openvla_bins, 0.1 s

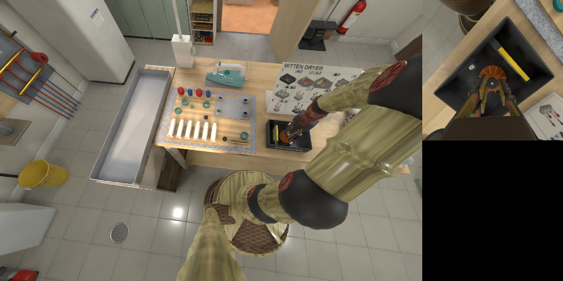R 460 -40 826, 0 38 92, -66 -69 29, 26. Base. Camera 802, 0 -38 -92

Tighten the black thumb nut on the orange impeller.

128 128 128 128 128 128 0 128 128 128
